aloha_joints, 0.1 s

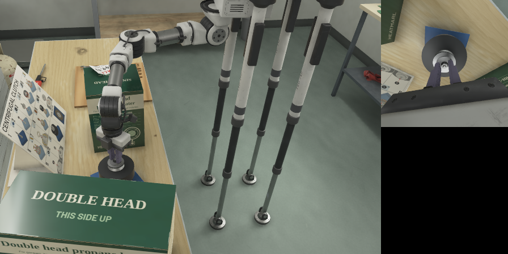R joints -13 90 -96 72 -88 84 -148, 650 472 140, 0 0 -100, -79 61 0, 19. Torso joints 670. Base. Camera 556 1378 1035, -14 -76 -64, -99 13 6
[-0.233, 1.567, -1.669, 1.249, -1.544, 1.475, -2.576, 0.17, 0.670, 0.000, 0.000, 0.000]

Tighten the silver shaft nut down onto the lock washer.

[-0.233, 1.567, -1.669, 1.249, -1.544, 1.474, -2.582, 0.00, 0.670, 0.000, 0.000, 0.000]
